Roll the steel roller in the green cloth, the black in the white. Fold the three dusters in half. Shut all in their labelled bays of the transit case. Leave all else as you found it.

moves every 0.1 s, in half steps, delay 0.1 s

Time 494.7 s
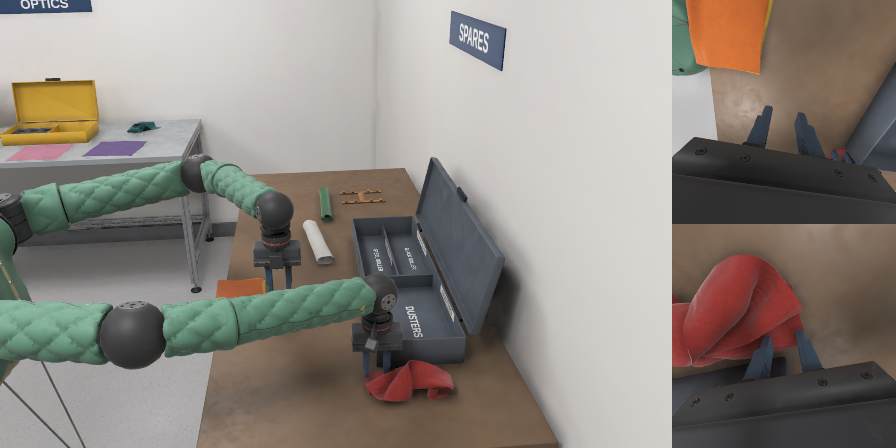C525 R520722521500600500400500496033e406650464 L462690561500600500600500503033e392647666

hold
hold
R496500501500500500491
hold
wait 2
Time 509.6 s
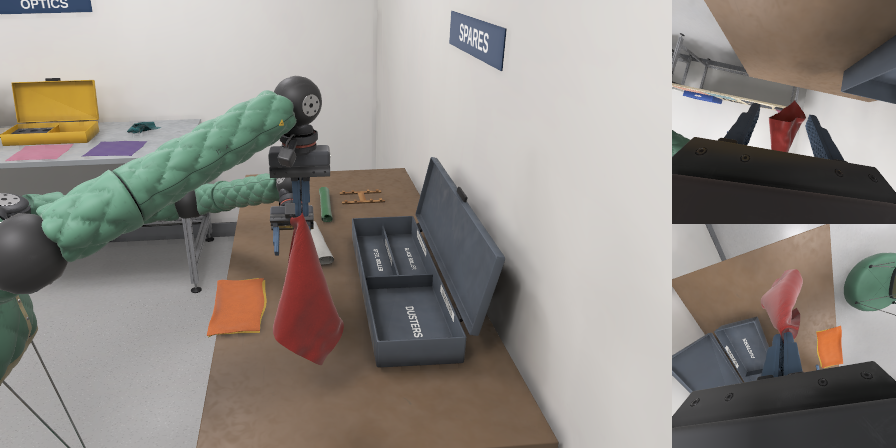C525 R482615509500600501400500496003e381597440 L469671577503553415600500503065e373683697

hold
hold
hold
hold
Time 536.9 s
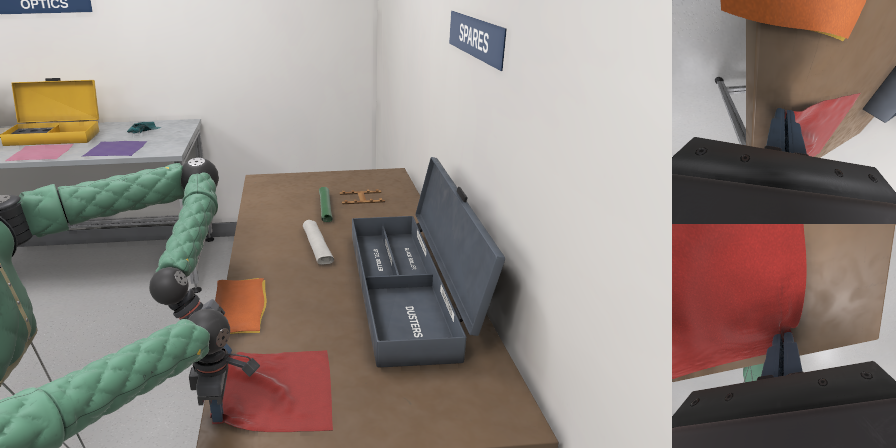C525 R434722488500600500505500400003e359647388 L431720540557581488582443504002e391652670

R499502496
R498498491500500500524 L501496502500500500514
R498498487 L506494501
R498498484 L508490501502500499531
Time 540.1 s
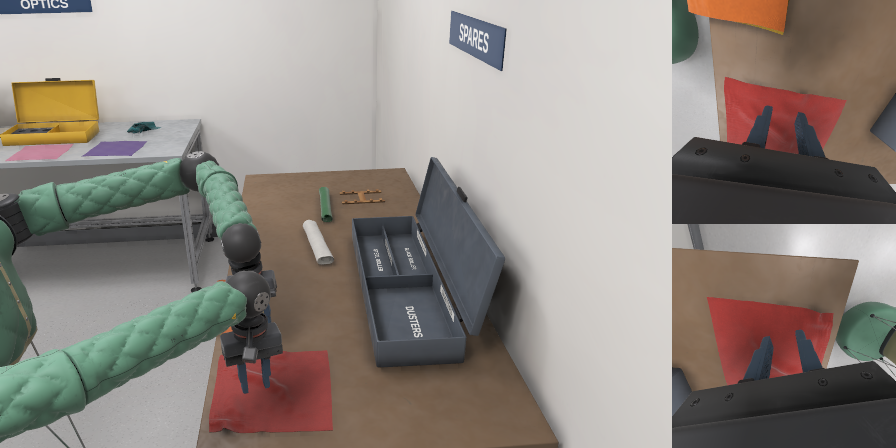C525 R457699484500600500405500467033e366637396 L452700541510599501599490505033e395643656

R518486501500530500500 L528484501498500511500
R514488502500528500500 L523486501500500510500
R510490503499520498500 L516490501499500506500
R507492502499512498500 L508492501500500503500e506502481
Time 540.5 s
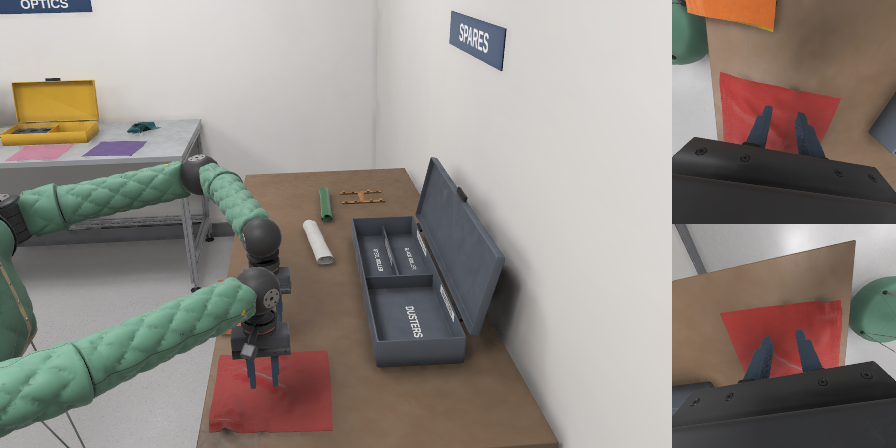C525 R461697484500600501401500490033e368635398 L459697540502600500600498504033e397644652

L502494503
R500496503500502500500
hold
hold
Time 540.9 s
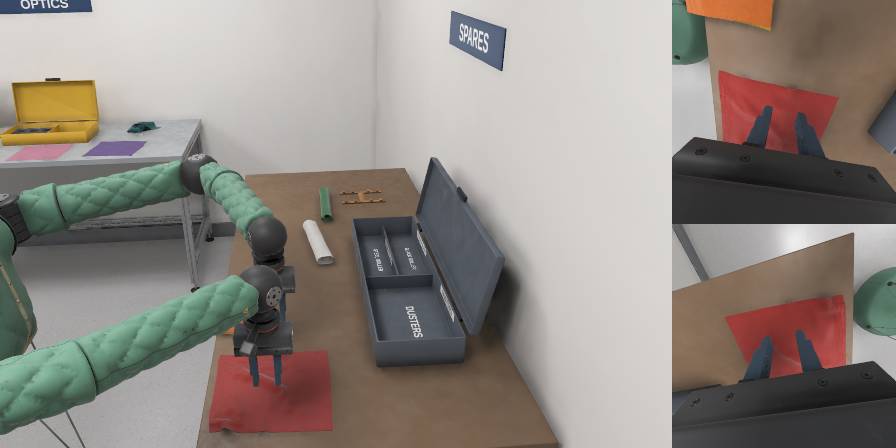C525 R462696484500600500400500495033e368635399 L460696540500600500600500504033e397642651

R496506501 L498508501
R496520501 L496522501
R496544498500498500500 L493544498
R496562498e515530507 L492560496498498501500
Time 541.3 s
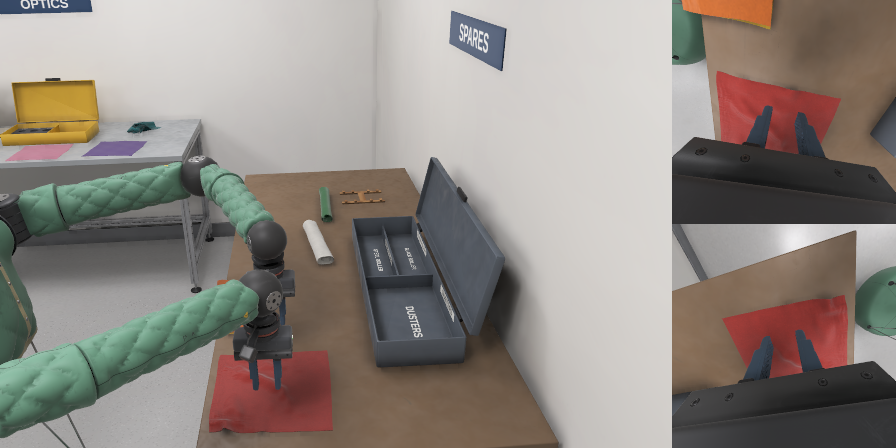C525 R462700484500600500400500495033e368636399 L460700540500600500600500504033e397644651

R495570496500498500500e511526505 L491572494
R494570499500498500500 L492570496500498500500
R494560499 L493562498
R497548500 L494548499e505532489
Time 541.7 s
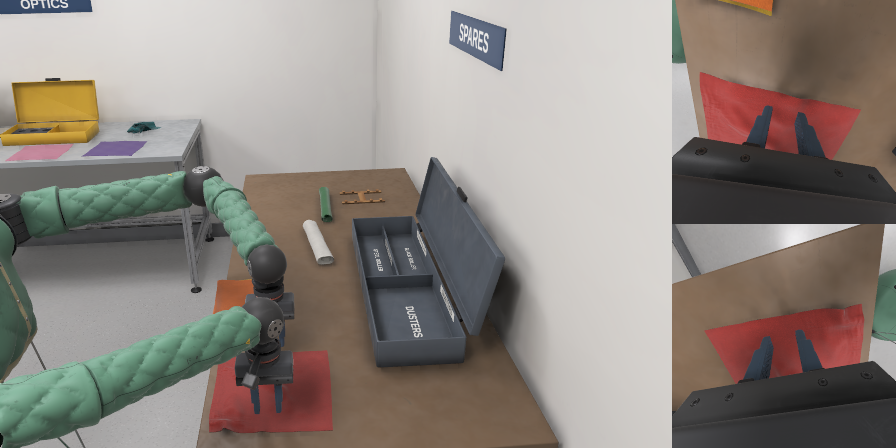C525 R462715484500600500400500494033e369641398 L459715539500600500600500506033e398652650

R497532500 L496534501
R497516502 L498518501
R497510502 L497508502
R498506501 L497504502
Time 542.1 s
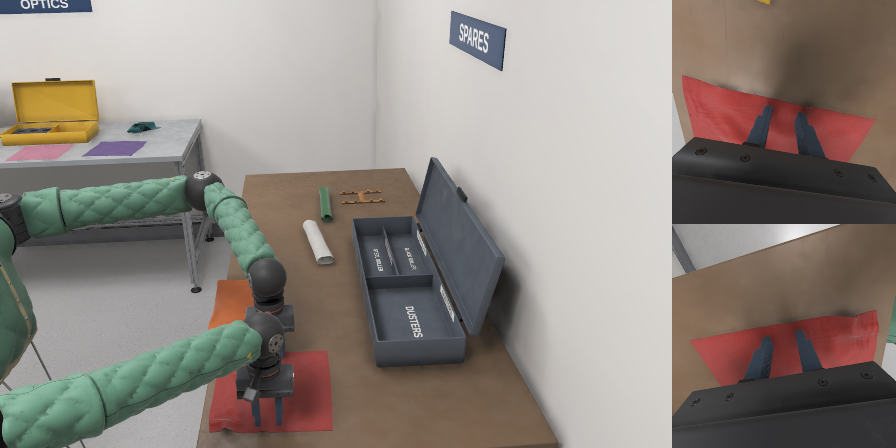C525 R461721483500600500400500494033e370644398 L458722539500600500600500506033e398655650

R498502501 L498502501
R498500501 L498502501
L498500501
R498500501
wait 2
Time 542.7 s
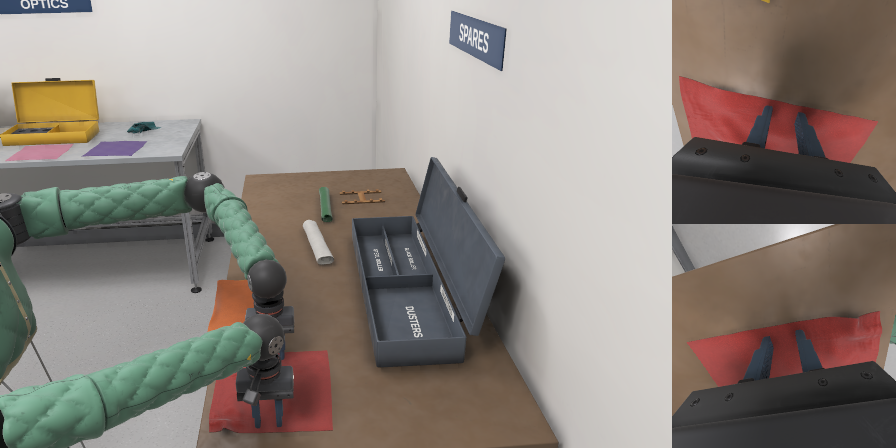C525 R462722483500600500400500494033e370645398 L458722539500600500600500506033e398656650

R498500501500500500491 L498500501500500500491
hold
hold
hold
R498500501500500500494 L498500501500500500494
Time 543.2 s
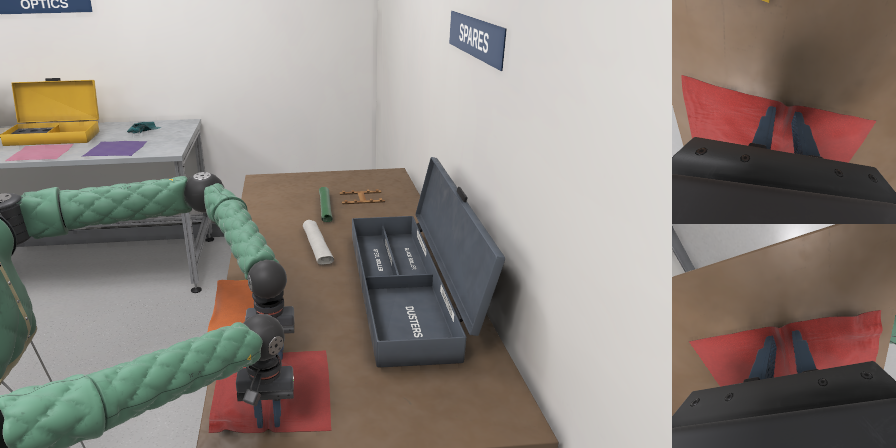C525 R462722483500600500400500494024e370645398 L458722539500600500600500506024e398656650

hold
hold
hold
R498500501500500500494 L497500502499500498494
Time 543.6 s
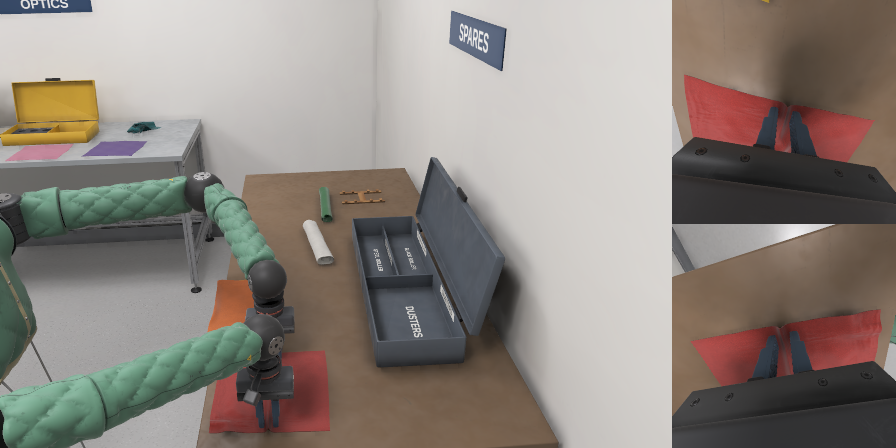C525 R462722483500600500400500494018e370645398 L458722539500600500600500506018e398656650

hold
hold
hold
R497500502499500498494 L498500501500500500494
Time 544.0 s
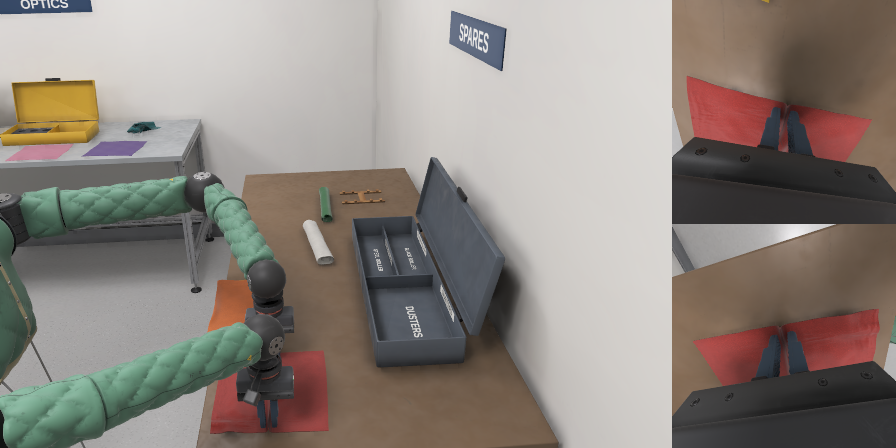C525 R462722483500600501400500494012e370645398 L458722539501600500600499506012e398656650

R497500502499500498494 L498500501500500500494
R498500501500500500495 L498500501500500500495
hold
hold
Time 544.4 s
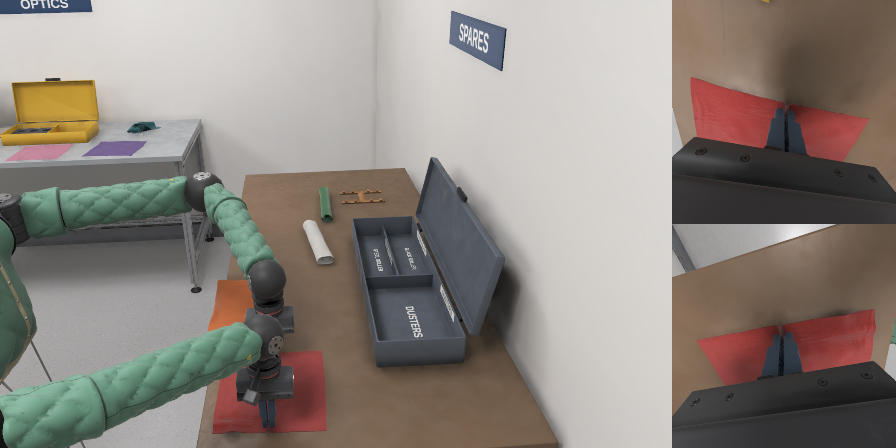C525 R462722483500600500400500494003e370645398 L458722539500600500600500506002e398656650

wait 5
R497496502 L497494502
R497488502 L497488502
R497474502 L498474501
R498460501 L498460501
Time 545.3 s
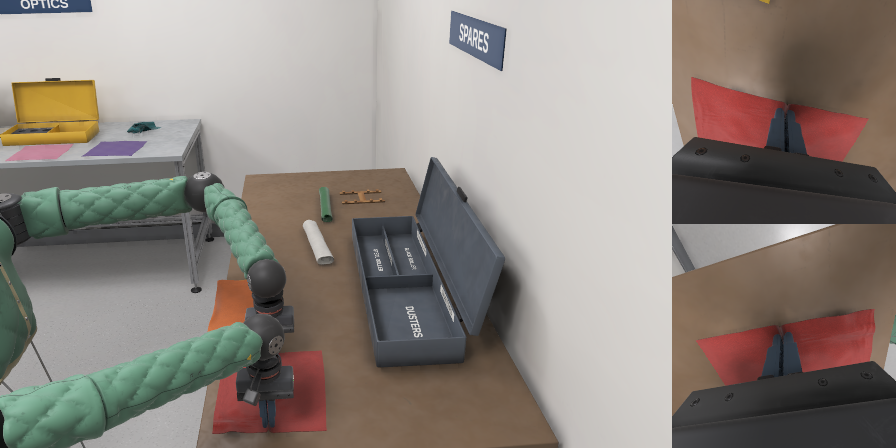C525 R462722483500600500400500494002e370645398 L458722539500600500600500506002e398656650

R497446500e506484508 L497446502e501480487
R497436502e505478511 L497438502e502476489
R497426502e505478511 L498428501e502474486
R498424501e505480511 L498422501e502474486
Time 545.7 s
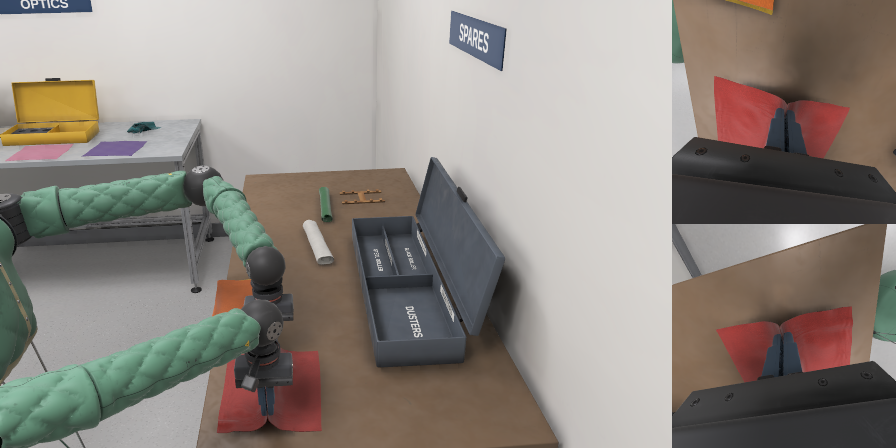C525 R462712483500600500400500494002e369640398 L458712539501600500600499506002e398650651

R500420503e507478512 L497422502e501472487
R499422508e509478516 L498422507e500472490
R498426524e518478524 L498428524e495476504
R496438542e526480533 L496438542e491482519
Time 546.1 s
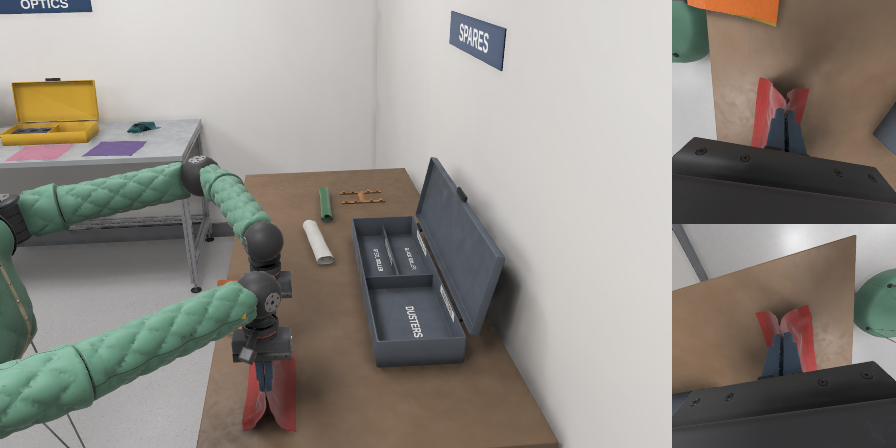C525 R462697484500600500400500494002e368635398 L458697539501600500600499506002e397643651

R495456561e535484541 L495456561498498501500e488492534
R496470572500498500500e539488546 L495470571e485500543
R497482577e542494551 L495482578e484504546
R496486575e543498552 L493486575
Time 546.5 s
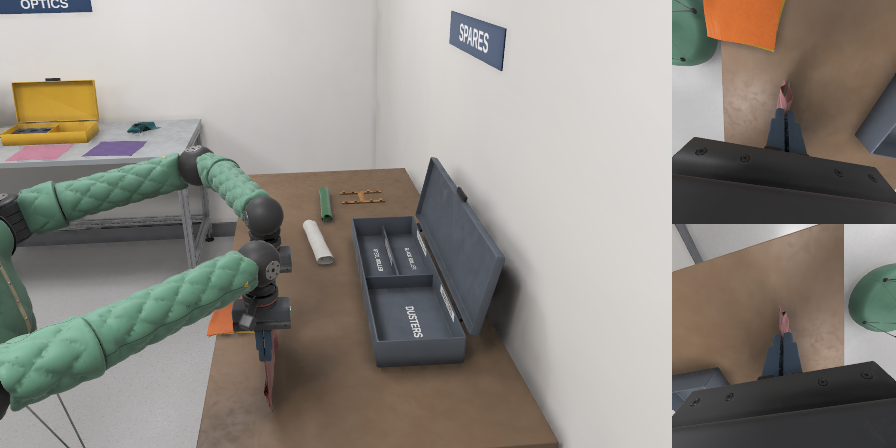C525 R461687495500600500400500493002e372629405 L458687550500600499600500507002e393639660

R493490575e541496552 L493488575
R492492578e540494555 L493492575
R492494578 L492496578
R494496576 L492498578
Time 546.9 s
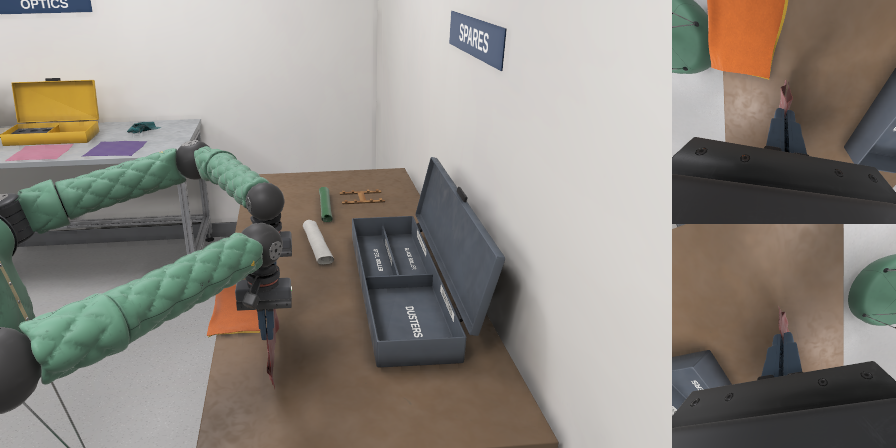C525 R460685512500600500400500493002e380626416 L457685568500600499600500507002e386639675

R494498579 L494500579
R494500579e541500562 L492498578e474510546
R492500578e539498563 L492498578e473508545
R491498576e536500563 L491498576e475510541
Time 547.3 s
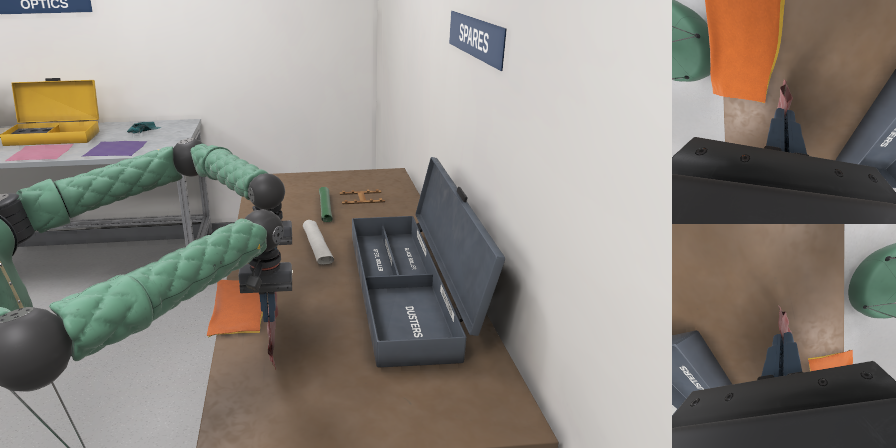C525 R460686527500600500400500493002e385626424 L456686582500600499600500507002e381640685

R491498576e536504566 L492500578501498502500e474514542
R494500576500498500500e534506567 L492500578e475514541
R494500576e534506567 L493498575e472514540
R492500578e533506568 L491498576e470514540
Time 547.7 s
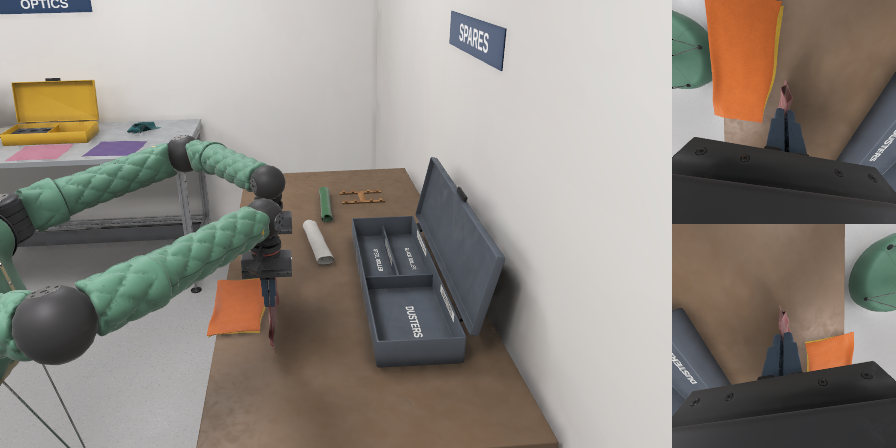C525 R458686543500600500400500492002e391624435 L454686598500600500600500507002e374641695

R493498575e530508568 L493498575e471514539
R494498569e529510566 L492500570e472514533
R493498562502500499500e525508561 L493498562
R493498555 L493498555502500499500
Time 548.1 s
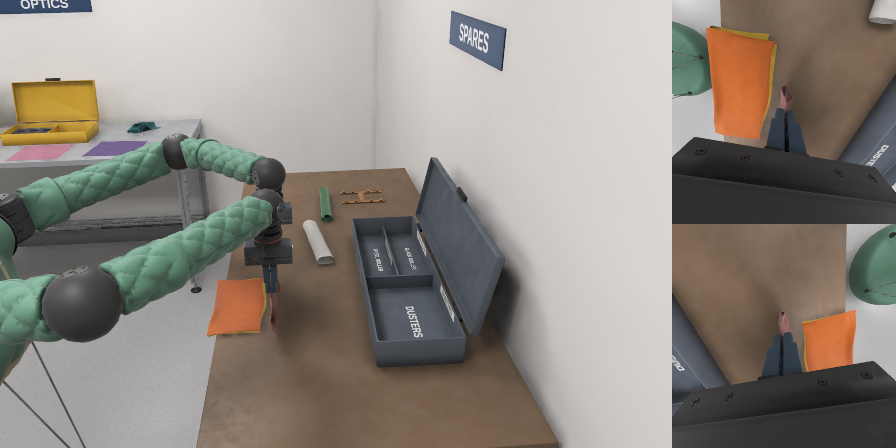C525 R457686559500600500400500492002e396623448 L453686614499600499600501507002e366642705

R494498542 L494498542
R495498534 L496498532
R497498522 L498496521
R498498511 L498496511
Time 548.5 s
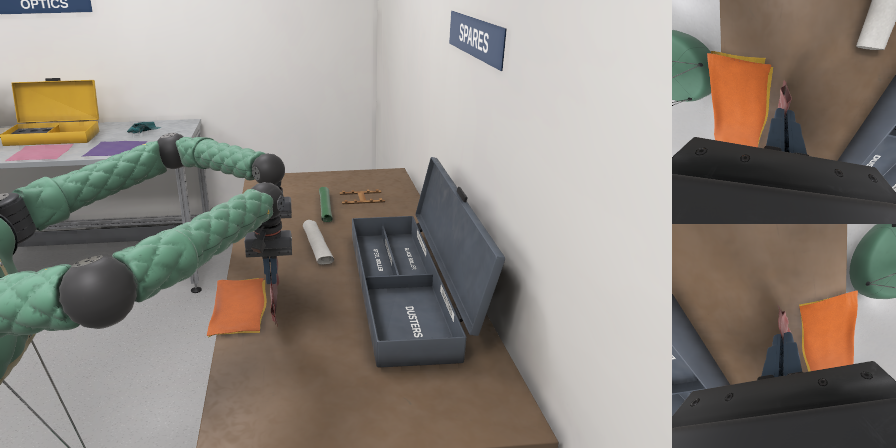C525 R457687569500600500400500492002e399623456 L452687624500600500600500507002e361643711

R498498504 L497496502
L497496500
hold
hold
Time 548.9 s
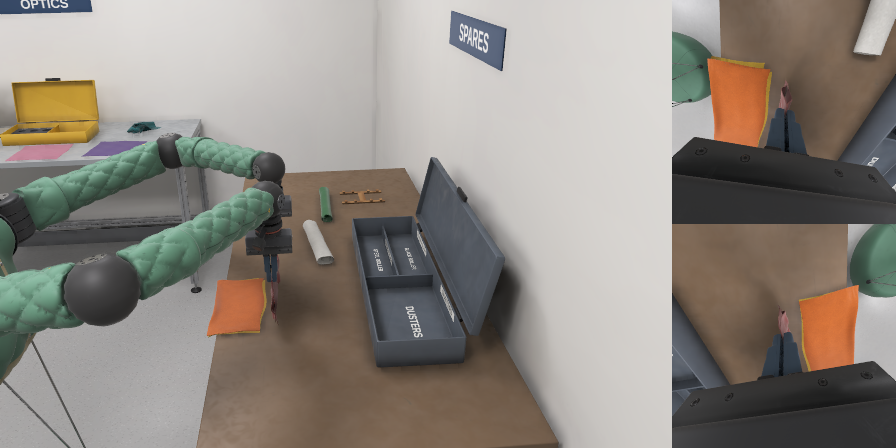C525 R457687571500600500400500492002e399623457 L452687626500600500600500507002e360643711

hold
hold
R498496494 L498496497
L498496494
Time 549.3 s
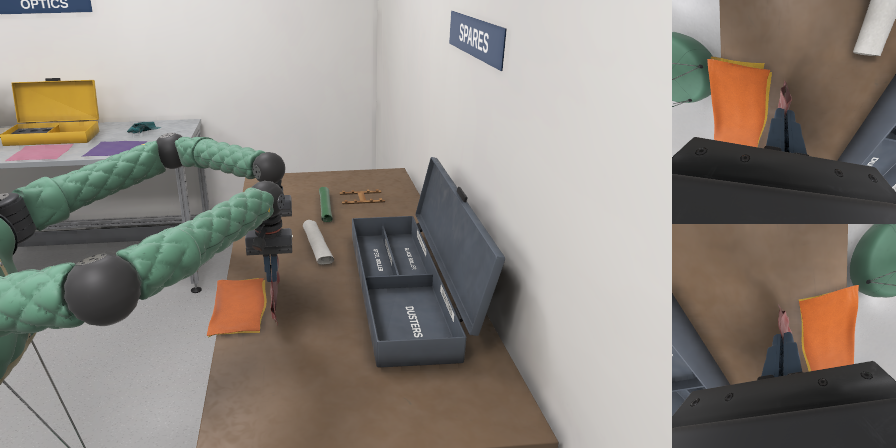C525 R456687571500600500400500492002e399623457 L452687626500600500600500507002e360643712

hold
R498498497
hold
hold
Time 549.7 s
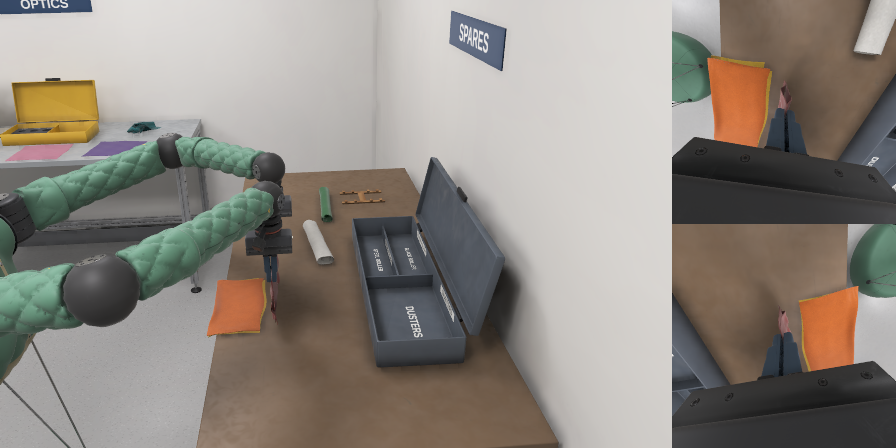C525 R457687570500600500400500492002e399623457 L452687626500600500600500507002e360643711

hold
hold
hold
R493500498500500497500 L493498498500500497500
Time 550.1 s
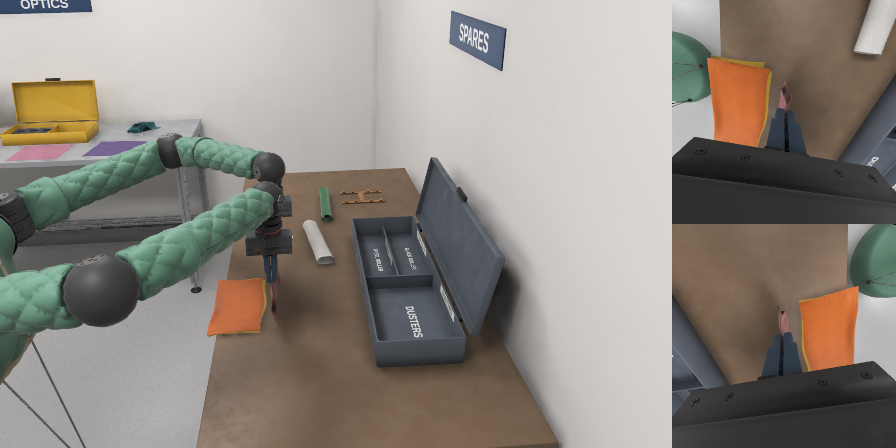C525 R457687570500600500400500492002e399623457 L452687626500600500600500507002e360643711

R487504499501500494500 L488502497500500493500
R479510498501500487500 L478510497501500487500
R469514498501500482500e495498486 L469516498500500483500
R460520497502500479500e493494483 L462520498502500479500
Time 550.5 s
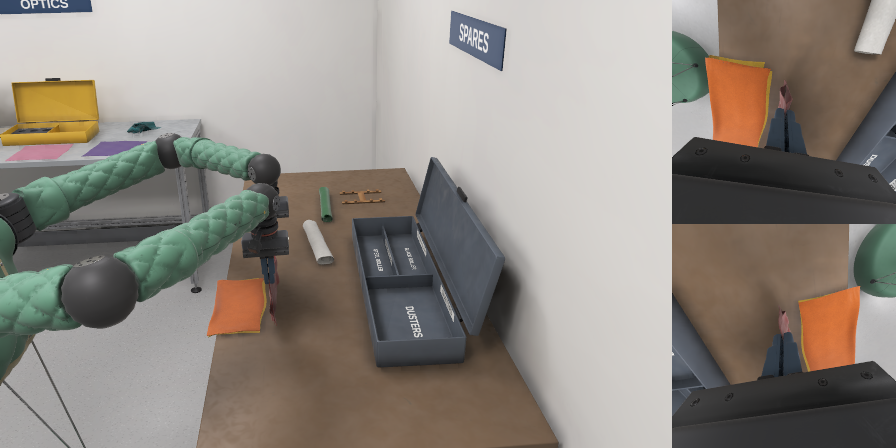C525 R455688570505600501400505492002e398623455 L450688625505600500600495507002e357644714

R458522496502500476500 L459522498502500476500
R458526496503500473500 L458526496503500473500
R459526495503500473500 L458526496501500472500e464516529
R459528495501500472500 L458528496501500472500
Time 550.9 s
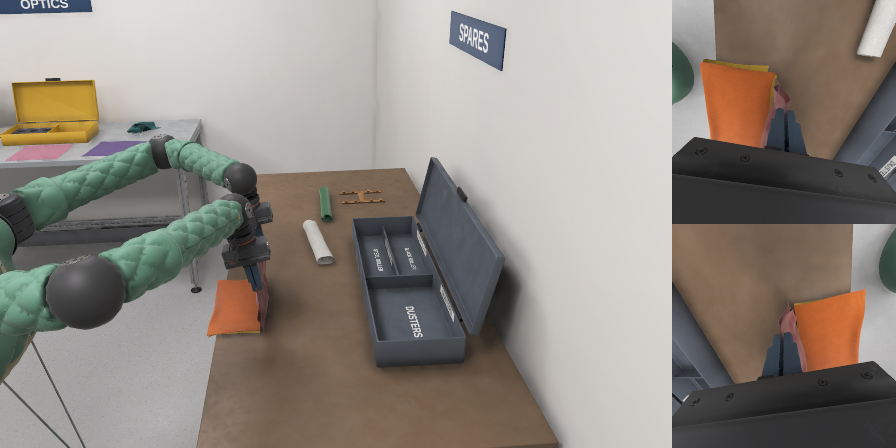C525 R445694570524597502403524492002e395620448 L441694625524597502597476507002e347648723

R460526497501500472500 L460528497501500472500
R462528498501500472500 L462530498501500472500
R462530498501500472500 L462530498501500472500
R462530498501500472500e505504506 L463528497501500472500
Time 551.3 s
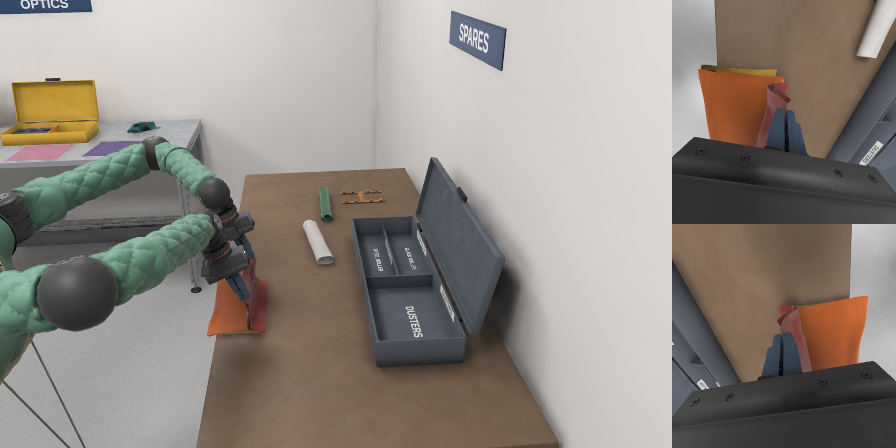C525 R438700570541591503409541493002e394619447 L434700625541591503591459507002e340651727

R462530496501500472500e507506512 L462530496501500472500
R462528496501500472500e509512513 L462528496504500472500
R460528497503500473500e512518516 L462528496504500472500
R460530497501500472500 L462526498501500472500
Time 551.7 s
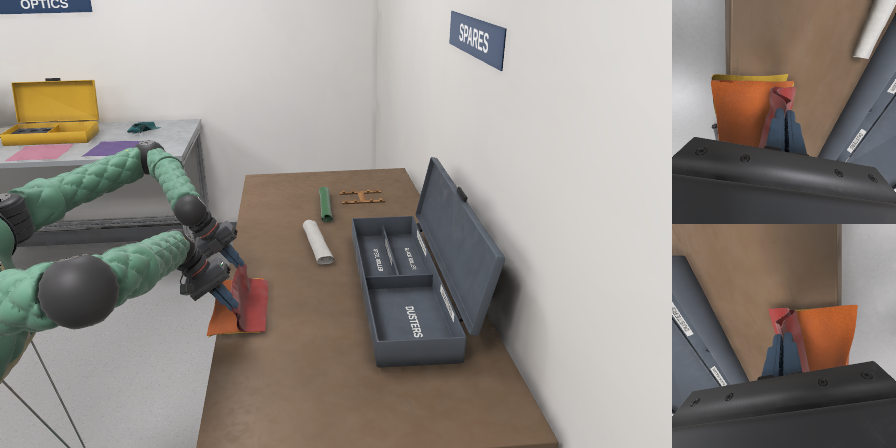C525 R431706569559581504419559493002e395619448 L426707625559581504581441506002e333656732

R459528498501500472500 L459528498501500472500
R459526498503500473500 L459526498503500473500
R460524497502500476500 L460526497502500476500
R463522497502500479500 L465522496502500479500e485522506
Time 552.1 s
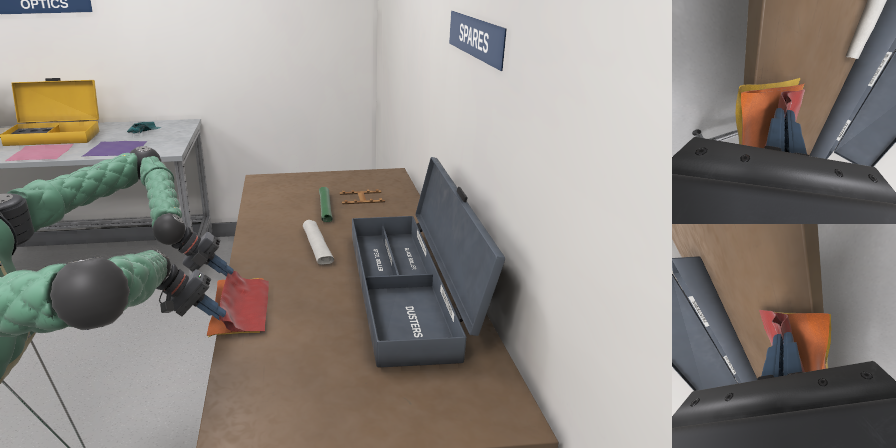C525 R423713569573568505432574494002e398623452 L419713625573568505567426505002e327663735

R472516499501500484500 L472514496501500484500
R480512497502500489500 L478508497500500490500
R486508498 L486506498501500494500
R492500499500500497500
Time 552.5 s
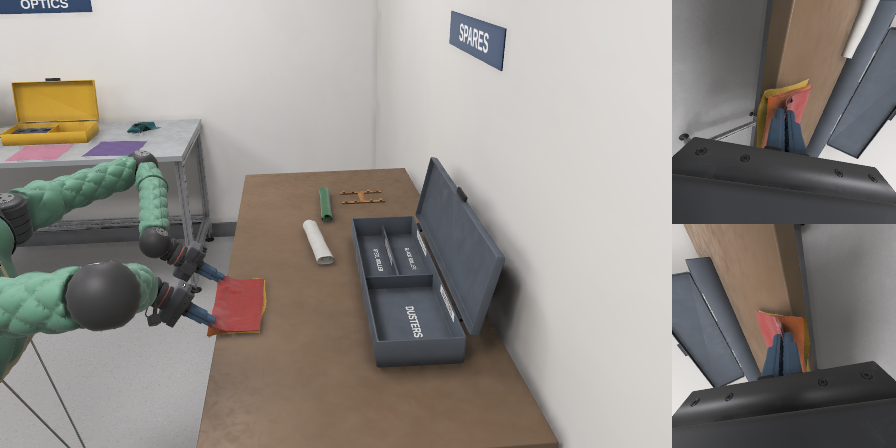C525 R417717569581559506442581495002e400627457 L413717624581559506558419505002e324666737

L498498497500500497500
hold
hold
R506488498500500500522 L504488499500500500522
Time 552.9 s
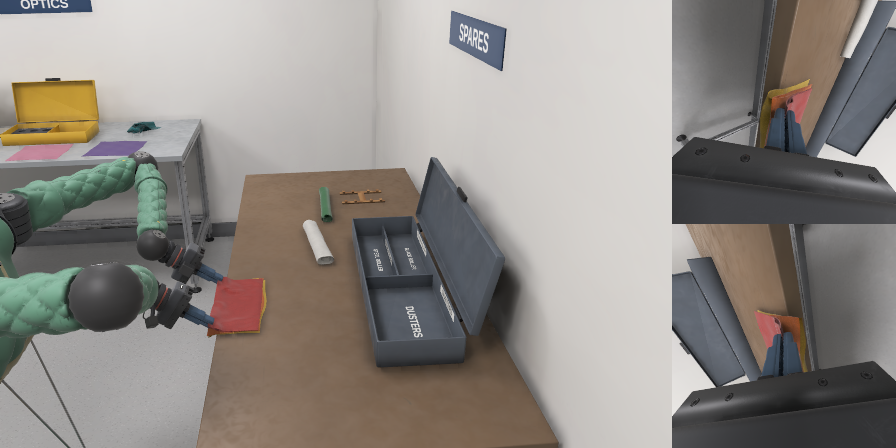C525 R416718569581558506443582495002e401628458 L412717624582557506557418505002e323667737

R512480499500500500540e495488496 L510480500500500500540
R516472498502500499540e492482493 L516472498500500500540
R514472499502500499530e494486492 L516470498500500500540
R510480497e496494495 L510478497500500500526
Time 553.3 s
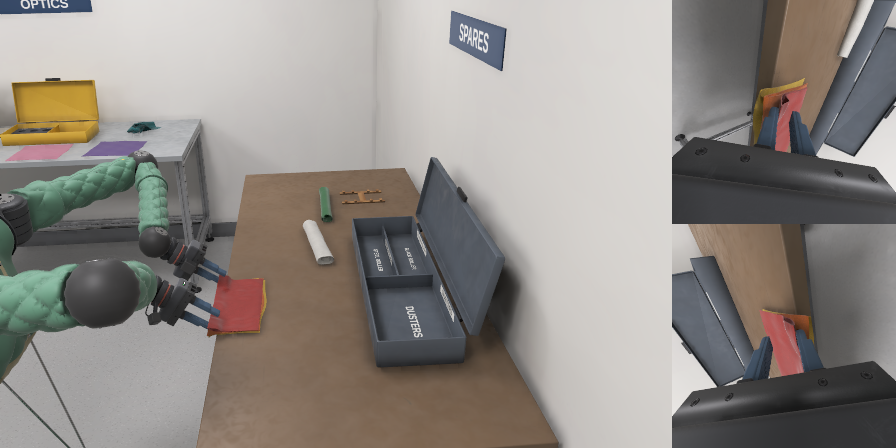C525 R419714569582557507443582495052e399624456 L415714624582557506557418505039e324665737

R502490499e500502500
R494496499498500501500 L494498499501500502500
R487498499500500503500 L487498499
R476502498499500506500 L477500499501500504500
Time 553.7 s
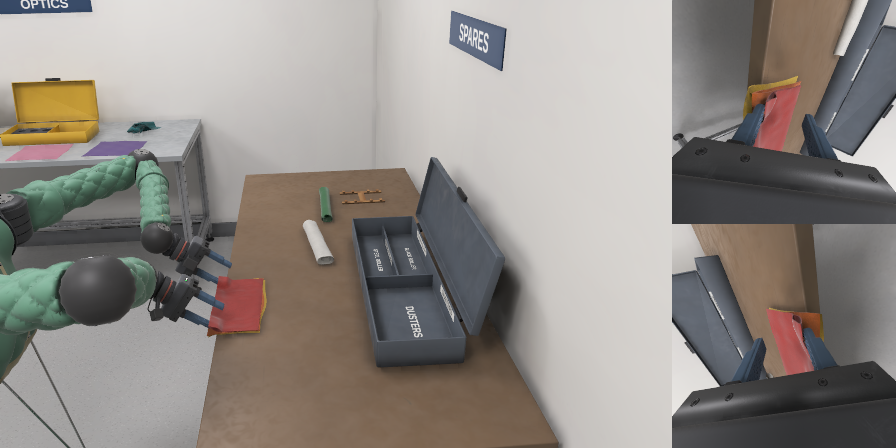C525 R420712569581558506443582495054e399623456 L415712624581558506558418505054e324665737

R470506497500500507500 L470504497500500507500
R478514497499500506500 L478512497499500506500
R488524497 L488524497
R496532498 L496532498500500503500
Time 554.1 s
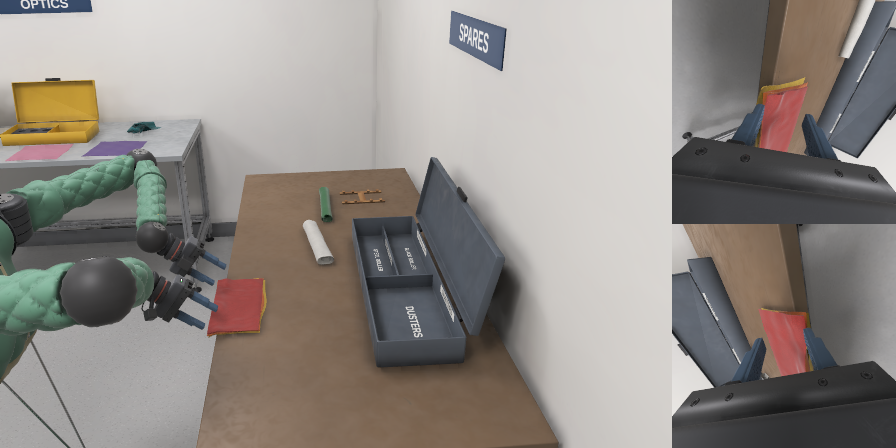C525 R415714569579561506439579495054e399624456 L411714624579561506561421505054e323665737

R499534498 L499534498
R506528498500500497500e510522510 L506528498500500497500e509510496
R514518499502500493500e507516510 L513518498501500492500
R522508499502500489500 L522506499502500489500
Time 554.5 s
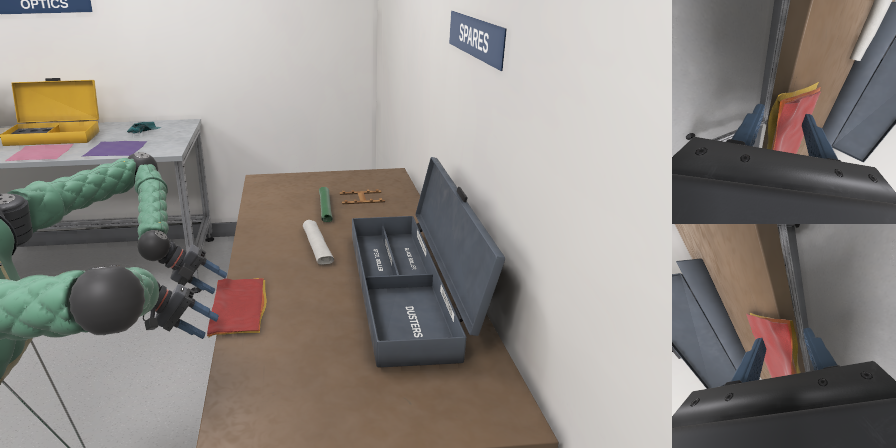C525 R415721569579561506439579495054e401629458 L411721624579561506561421505054e323668737

R523502498500500490500 L524502499502500489500
R519496499501500492500 L519496499501500492500
R512496499501500494500 L512496499501500494500
hold
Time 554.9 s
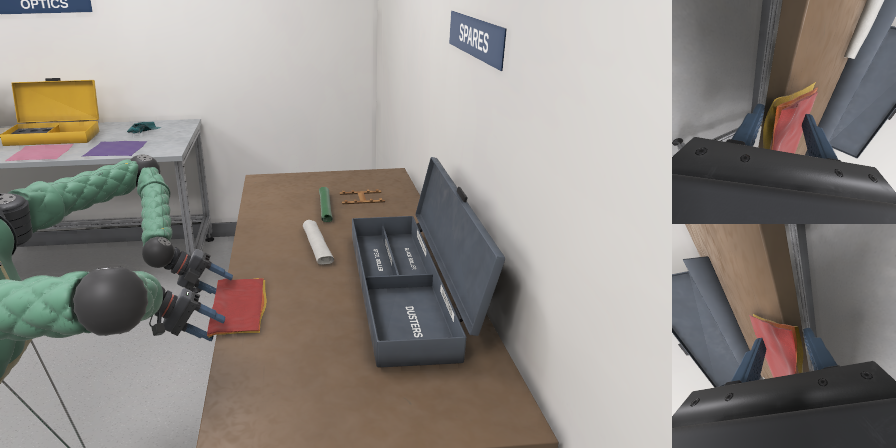C525 R420722569583555506445583495054e402630459 L416722624583555506555417504054e325670736

hold
hold
R496494498500500500492 L496492498500500500492
R493490498500500500482 L493488498500500500482
